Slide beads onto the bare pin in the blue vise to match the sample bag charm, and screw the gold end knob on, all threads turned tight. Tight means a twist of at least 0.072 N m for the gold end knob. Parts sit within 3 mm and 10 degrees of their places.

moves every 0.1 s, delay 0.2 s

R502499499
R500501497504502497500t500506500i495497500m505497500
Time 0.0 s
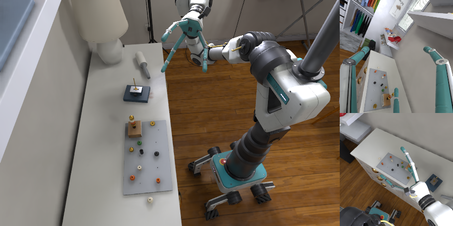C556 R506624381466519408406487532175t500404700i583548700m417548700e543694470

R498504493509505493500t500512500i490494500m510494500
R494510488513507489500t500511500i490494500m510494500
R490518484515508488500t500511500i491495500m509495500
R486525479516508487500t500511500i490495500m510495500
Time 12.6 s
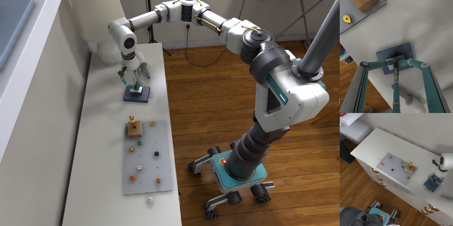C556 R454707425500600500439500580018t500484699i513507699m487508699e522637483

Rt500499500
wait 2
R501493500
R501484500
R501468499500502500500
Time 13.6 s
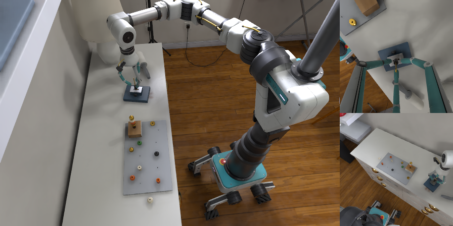C556 R454698425499600500442500581032t500477699i520511699m481511699e522635483

R518470466501512500500e488491489
R524495453501512499500e486500488
R526515448500512499500e485505486
R527526448500512500500e486508487
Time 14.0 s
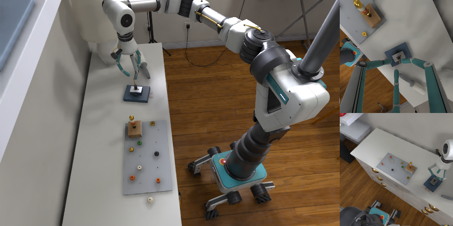C556 R457681420499600500454500589032t500478699i520511699m481511699e519630480

R528530449500512500500
R528532449500512500500
R526532449499512500500
R525533450499510500500
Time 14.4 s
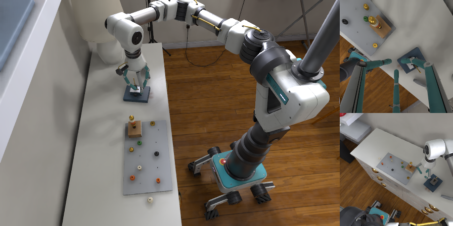C556 R466688402500600501468499595032t500477699i520511699m481511699e513632475

R525535453
R521534462
R514529475
R508521487
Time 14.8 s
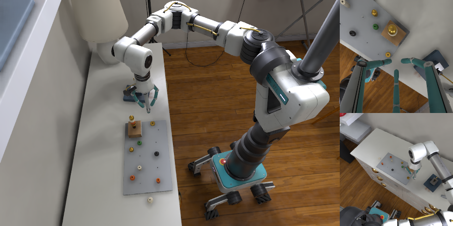C556 R474700384500600501479499598032t500477699i520511699m481511699e506637466

hold
hold
R501499499
hold
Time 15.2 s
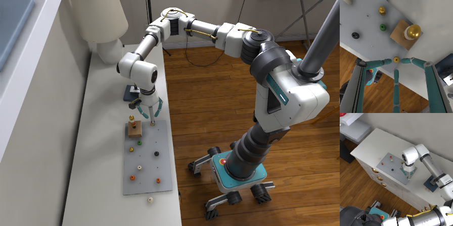C556 R477709378500600500480500598032t500477699i520511699m481511699e503640462

R501499499500501500500
hold
hold
hold
R501506500
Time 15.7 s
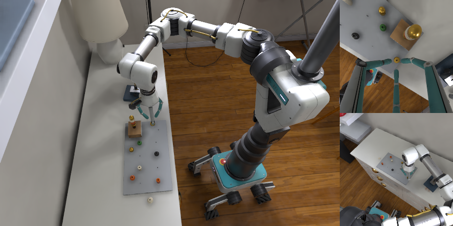C556 R477709378500600500480500598032t500477699i520511699m481511699e503641462

R501515500
R501522500
R501524499
R501519499
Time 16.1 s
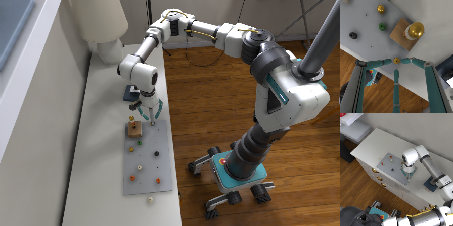C556 R477713378500600500481500598032t500477699i520511699m481511699e503642462

R501514499
R501507499
hold
R501500500
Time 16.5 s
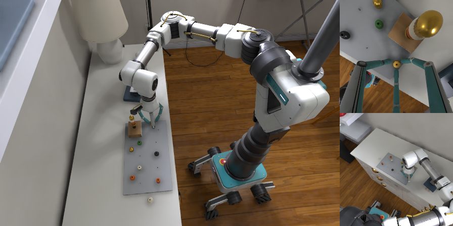C556 R477719378500600500481500598032t500477699i520511699m481511699e504645462

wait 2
Rt500504500i496498500m504498500
hold
Rt500504500m504498500
Rt500504500i496498500m504498500
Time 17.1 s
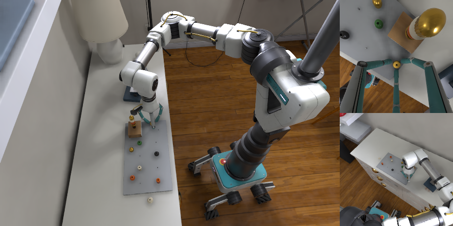C556 R477720378500600500481500598029t500480699i519510699m481511699e504645462

Rt500504500i496498500m504498500
Rt500504500i496498500
Rt500504500i496498500m505497500
Rt500504500i496498500
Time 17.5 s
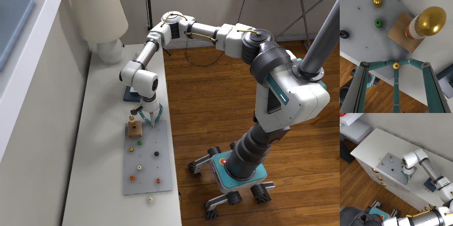C556 R478720378500600500481500598021t500485699i513507699m482510700e504645462

Rt500501499i498499499m503498499
Rt500505498i493496497m509495497
Rt500509497i488493495m514492495
Rt500510497i487492495m516491495
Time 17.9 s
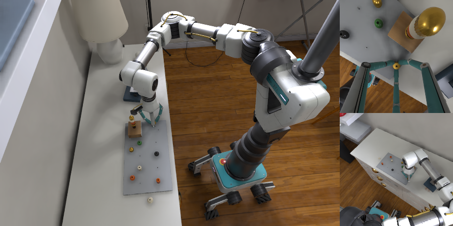C556 R477720378500600500481500598019t500487699i512507699m482510700e504645462

R500497499i488493495e501496502
R501491499
R500481500
R500468503
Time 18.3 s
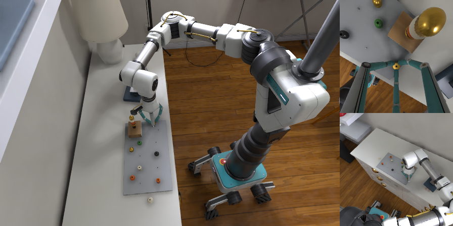C556 R477719378500600500480500598016t500489699i511506699m483510699e504645462

R495458512
R489454524
R483455535
R480459542i487495495
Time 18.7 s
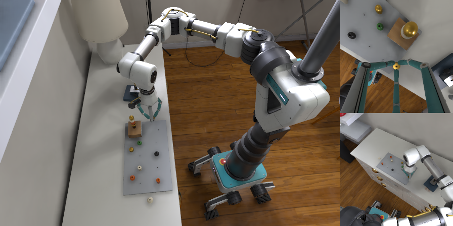C556 R476709380500600500481500598016t500488699i511506699m483510700e504641464

R478461545
R478462547
R477462547
R478463547e516487516
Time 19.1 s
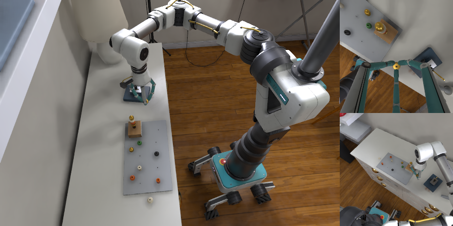C556 R469694395500600500481500598016t500489699i510507699m483510700e510635471

R477467548e515487514
R477473549
R479481545
R483489536
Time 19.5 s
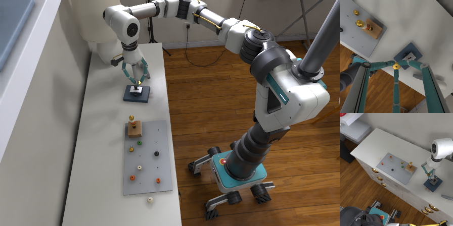C556 R460682413500600500480500598016t500489699i510507699m483510700e516631478

R489495523
R495498511
hold
hold
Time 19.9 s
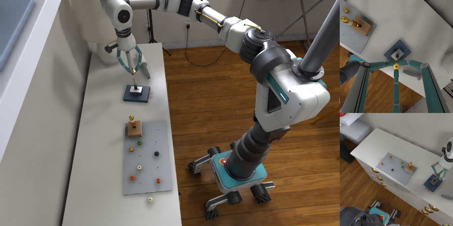C556 R454679425500600499480501598016t500489699i510507699m482510700e520629481

hold
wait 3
R500508498
R499518497
R499524497
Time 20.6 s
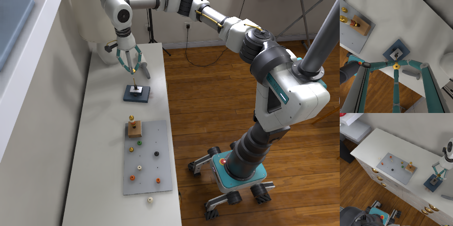C556 R454679425500600500480500598016t500489699i510507699m482510700e520629481

R500522498
R501517499
R501513499
R501514499
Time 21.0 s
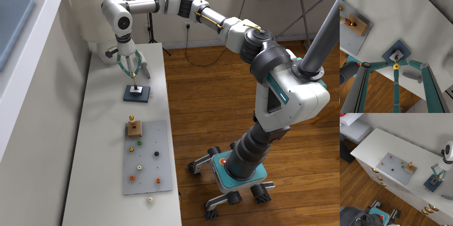C556 R453686425500600500480500598016t500489699i510507699m482510700e520631481

R501518499
R501525499
R501530499t499508497i488495496m516491494
R502527499
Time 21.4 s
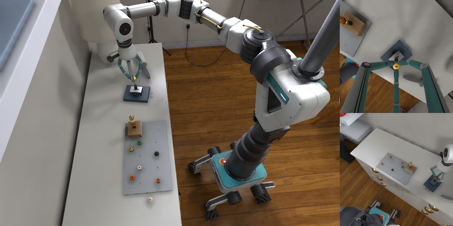C556 R453692425500600500480500598017t500488699i510507699m483510700e521633481

R502519499
R502509499
hold
hold
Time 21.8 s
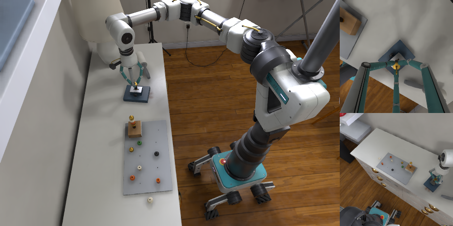C556 R453702424500600500481500598017t500488698i510507699m483510700e521636482

hold
R501499500t500504499i494497498m508496497
Rt500500501i499500500m500500501
Rt500499500i501501500m499500500
Rt500499500i501501500m499501500
Rt500498499i502501499m499501499
R501499499t500498500i502501500m498501500
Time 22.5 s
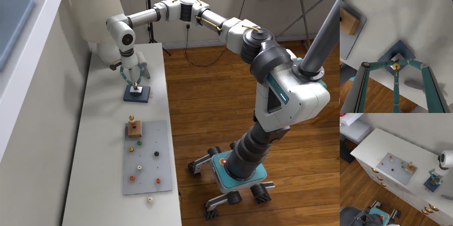C556 R453702425500600500480500598020t500487699i512507699m481511700e521636482

Rt500492500i506504500m496502500
Ri506503500m498501500
Ri505502500m501500500
Rm502499500
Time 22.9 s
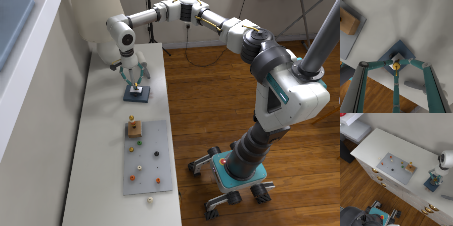C556 R453703425500600500481500598030t500480699i517510699m478513700e521636482

hold
Rt500499501
R501493499
R501483499
R501467499
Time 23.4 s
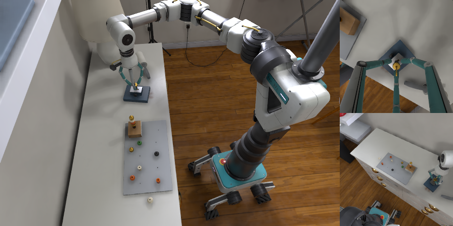C556 R453703425500600500481500598033t500477700i520511699m480512699e521636482

R502451498500502500500
R502444489500504500500e489484491
R503448473500505500500e482485484
R504462456501505500500e475487476
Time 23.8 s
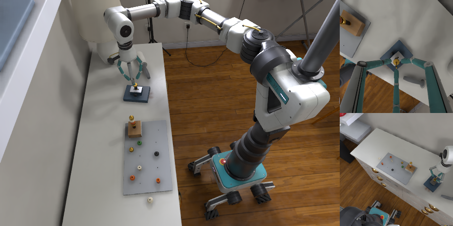C556 R453691424500600500482500598033t500477700i520511699m480512699e521634481

R505479442501505500500
R506492435501505500500
R506498432500505500500
R506501432500505500500
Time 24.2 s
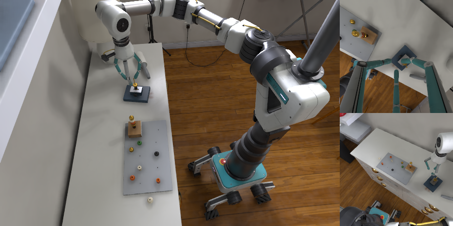C556 R454679409500600500488500599033t500477700i520511699m480512699e513629474

R506504432499505500500
R506509433499505500500
R506513434499505500500e476503457
R506517435500505500500e478503456
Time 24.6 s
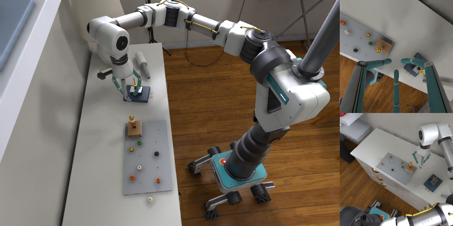C556 R456680385500600501494499600033t500477700i520511699m480512699e502629460

R506518435500505500500
R506519435500505501500
R506519435499505501500
R506519436499505501500
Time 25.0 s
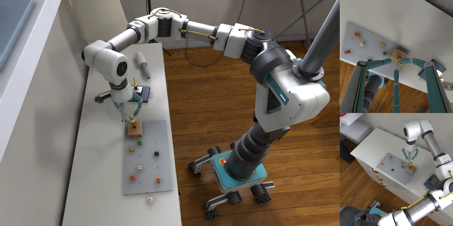C556 R457686362501600501500499600033t500477700i520511699m480512699e493630443

R506519436499505500500
R505520435500505500500
R505519435500505501500
R506521437500504501500
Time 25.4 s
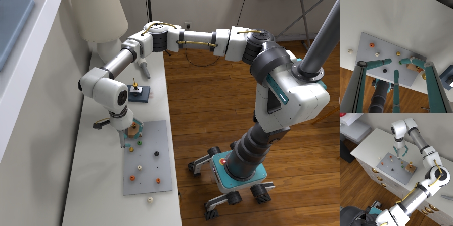C556 R458693339501600500507500600033t500477700i520511699m480512699e487633424

R506524440499503501500
R505527451
R503526468
R502520484
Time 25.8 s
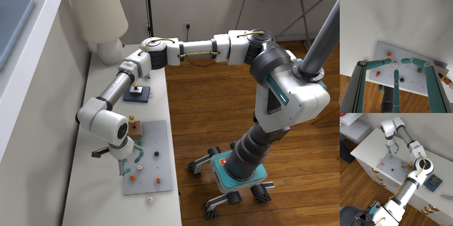C556 R460702317501600501511499599033t500477700i520511699m480512699e486636404

R502511495
R501504499
hold
hold
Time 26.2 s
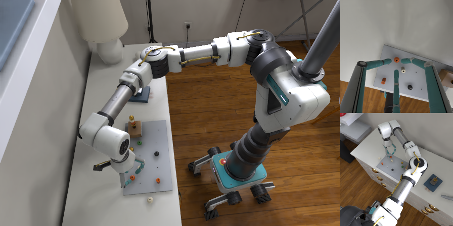C556 R460708311500600500512500599033t500477700i520511699m480512699e487639396

hold
R501506500t500502500i499500501m501499500
R500514500t500505498i496498499m505497498
R500522500t500501500i499500500m501499500
R500523499t500499500
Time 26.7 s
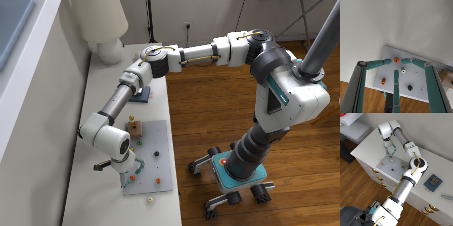C556 R460709311500600500512500599033t500477700i520511699m480512699e487640396

R501519499
R501513499
R502508500
hold
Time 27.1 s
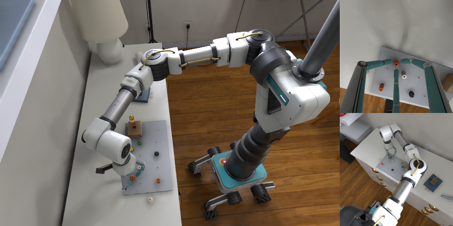C556 R459717311500600500512500599030t500479699i518511699m482510699e487644396

hold
hold
Rt500502500i498499500m502499500
Rt500504500i496498500m504498500
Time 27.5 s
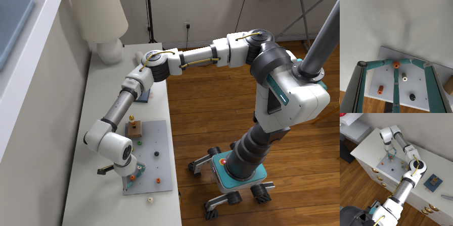C556 R460719312500600500512500599030t500478699i518511699m482511699e487645396

Rt500504500i496498500m504498500
Rt500504500i496498500m504498500
Rt500504500i496498500m504498500
Rt500504500i496497500m504498500
Rt500502499i498498499m503498499
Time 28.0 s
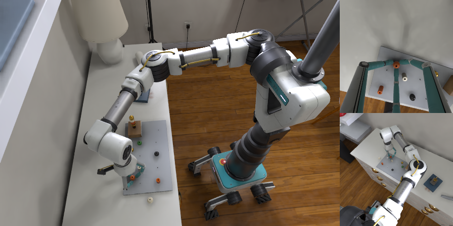C556 R460719312500600500512500599021t500483699i514509699m486508699e487645396

R501499499t500505498i493495497m508495497
Rt500509497i487493495m513492495
Rt500511496i486493494m513492494
R501498499i487494495
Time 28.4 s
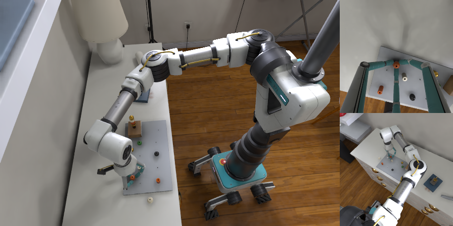C556 R460719312500600500512500599018t500485699i513507699m487508700e487645396

R501493500m513492494
R501485500t500509497
R501472501
R501461505
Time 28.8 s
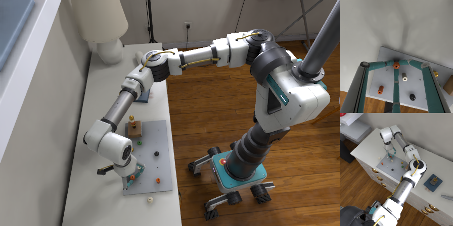C556 R459719311500600500512500599016t500486698i512507699m487507699e487645396

R500455518
R500455533
R499461548
R498467555
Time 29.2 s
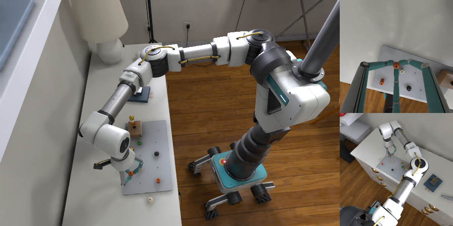C556 R459707314500600500512500599016t500486698i512507699m487507699e486639399

R498471559
R498472559
R498472559
R498472559
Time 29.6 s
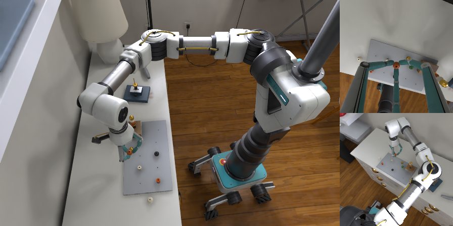C556 R458695332499600499512501599016t500486698i512507699m487507699e486634416

R498473559
R499474559
R498477560
R498482562
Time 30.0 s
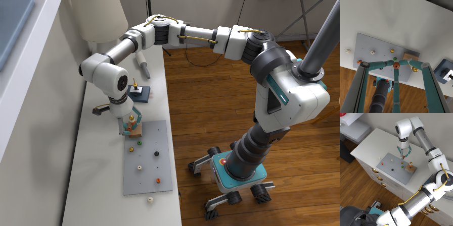C556 R457686353500600499512501599016t500486698i512507699m487507699e490630435

R498489564
R498494564
R498497564
R498499564
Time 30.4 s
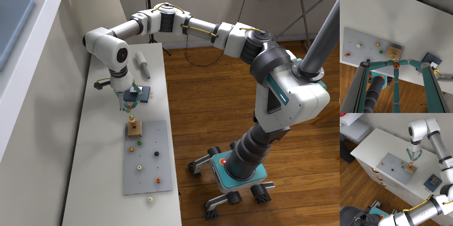C556 R456679375500600499512501599016t500486698i512507699m487507699e497628452

R498499565e531500542
R498499565e531499538
R498498563501500500500i487494495m515492494
R498498559
